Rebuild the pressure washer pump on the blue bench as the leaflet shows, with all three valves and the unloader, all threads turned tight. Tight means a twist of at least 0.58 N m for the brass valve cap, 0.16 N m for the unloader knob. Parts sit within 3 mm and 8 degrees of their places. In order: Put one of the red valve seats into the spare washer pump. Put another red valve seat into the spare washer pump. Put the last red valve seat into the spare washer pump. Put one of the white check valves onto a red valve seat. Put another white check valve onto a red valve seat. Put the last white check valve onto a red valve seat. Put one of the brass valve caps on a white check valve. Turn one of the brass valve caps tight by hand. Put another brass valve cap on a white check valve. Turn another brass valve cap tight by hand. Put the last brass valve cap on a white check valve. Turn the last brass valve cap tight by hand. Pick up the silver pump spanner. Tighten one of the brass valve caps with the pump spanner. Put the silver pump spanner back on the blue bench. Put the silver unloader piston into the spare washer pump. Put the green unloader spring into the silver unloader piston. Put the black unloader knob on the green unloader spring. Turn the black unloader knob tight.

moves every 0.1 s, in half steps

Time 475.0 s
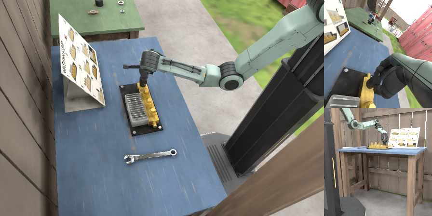C553 R501711455499600500510500599022t513535648i531578650m508574648r486552568e590663422

R493498499502542499500t516516496
R491498500499514498500
hold
hold
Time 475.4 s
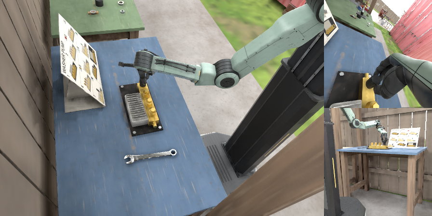C553 R501711455500600500522500598021t513536647i531578650m508574648r486552568e584660422

R498502501500500500500t516515496i498488496m499498499
hold
R496500500m499500500
Rt514514497m500498500
R498500501500500500500
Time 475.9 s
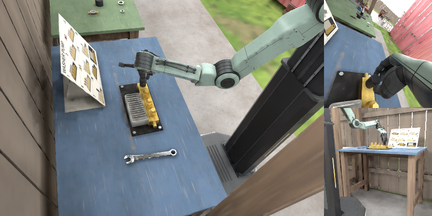C553 R502711455501600501522499598020t514536647i531578650m507572648r486552568e585660422

hold
hold
hold
R500500500500500500500
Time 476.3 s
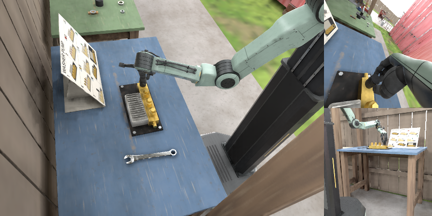C553 R502711455501600501522498598020t515535648i531578650m507571648r486552568e585660422

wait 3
Rt511514497i498489497
Rt505507499i499495499
Rt499500500i501500500
Rt500499500i500501500m500501500
